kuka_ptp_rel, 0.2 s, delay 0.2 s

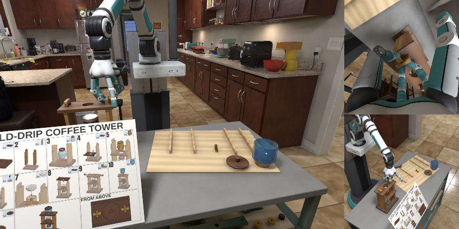R joints 22 34 89 0 58 69, 609 -224 280, 0 0 -100, -3 -100 0, 24, tips 0 -20 143, 98 -32 140, 11 17 144, -11 17 144, -100 -32 140. Torso joints 776. Base. Camera 1380 -133 502, -91 19 -37, 21 98 -2

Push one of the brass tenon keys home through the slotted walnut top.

PTP_REL {A1 0.03, A2 0.06, A3 -0.10, A4 0.00, A5 0.04, A6 -0.03}
GRIP(9.3)
SET_index({index_x -2.9, index_y 1.1, index_z 1.2})
